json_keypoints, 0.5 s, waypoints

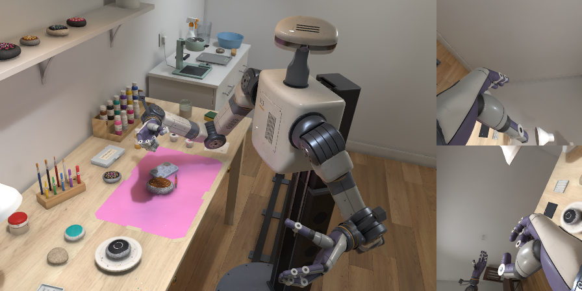R 468 -84 363, -36 90 25, 85 43 -30, 14, tips 17 26 107, 18 65 108, 6 44 74, -10 40 66, -22 39 60. L 313 503 402, 91 -37 17, -41 -81 42, 96, tips 15 12 123, 21 -106 124, 4 -106 125, -13 -107 122, -28 -104 102. Base. Camera 717 1039 1030, -32 -80 -51, -94 33 8
{"right": {"points": [510.8, -191.8, 332.8, 453.4, -91.2, 368.3, 482.3, -76.8, 358.3], "thumb": [17.1, 25.6, 106.6], "index": [17.5, 65.3, 108.0], "middle": [6.0, 43.7, 74.3], "ring": [-9.8, 40.3, 66.3], "little": [-21.7, 39.0, 60.0]}, "left": {"points": [203.5, 547.3, 381.6, 289.4, 456.0, 426.9, 336.7, 550.0, 378.1], "thumb": [15.0, 12.0, 123.1], "index": [21.1, -105.6, 124.2], "middle": [4.0, -106.2, 125.3], "ring": [-12.6, -106.9, 121.5], "little": [-28.2, -104.4, 102.2]}, "base": [0.0, 0.0, 0.000]}

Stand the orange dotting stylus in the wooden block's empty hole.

{"right": {"points": [496.6, -206.9, 285.2, 450.7, -105.9, 332.8, 467.6, -94.1, 316.7], "thumb": [17.1, 30.0, 105.7], "index": [17.8, 62.2, 106.9], "middle": [7.0, 43.7, 74.3], "ring": [-9.8, 40.2, 65.3], "little": [-20.5, 39.0, 59.8]}, "left": {"points": [203.5, 547.2, 381.6, 289.5, 456.0, 426.8, 336.7, 550.0, 378.0]}, "base": [0.1, 0.1, 0.000]}
